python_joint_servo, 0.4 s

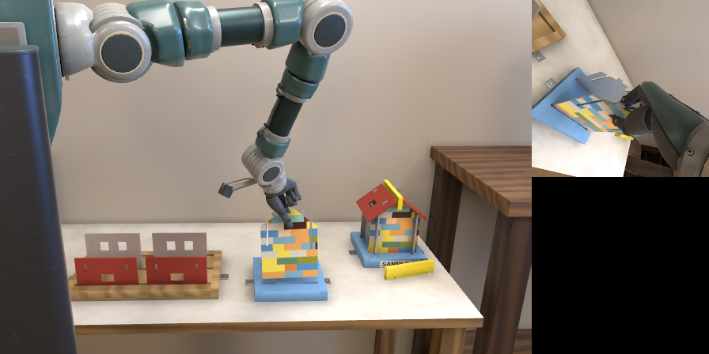R joints 14 100 -80 112 -10 -45 104, 252 -561 193, -15 -41 -90, 94 -33 0, 0, tips 16 38 124, 25 51 126, 9 51 125, -10 41 57, -21 40 52. Torso joints 891. Base. Camera -722 -89 673, 87 -37 -32, -38 -92 1
arm.servo_j([0.238, 1.740, -1.404, 1.955, -0.171, -0.792, 1.819])
arm.gripper.move(0.000)
arm.move_thumb(0.016, 0.038, 0.124)
arm.move_index(0.025, 0.051, 0.126)
arm.move_middle(0.009, 0.051, 0.125)
arm.move_ring(-0.010, 0.041, 0.057)
arm.move_little(-0.021, 0.040, 0.052)
torso.move(0.891)
base.move(0.000, 0.000, 0.000)

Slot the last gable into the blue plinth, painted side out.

arm.servo_j([0.234, 1.728, -1.412, 1.938, -0.186, -0.790, 1.833])
arm.move_thumb(0.018, 0.066, 0.111)
arm.move_index(0.020, 0.038, 0.120)
arm.move_middle(0.005, 0.039, 0.118)
arm.move_ring(-0.010, 0.042, 0.057)
arm.move_little(-0.021, 0.040, 0.053)
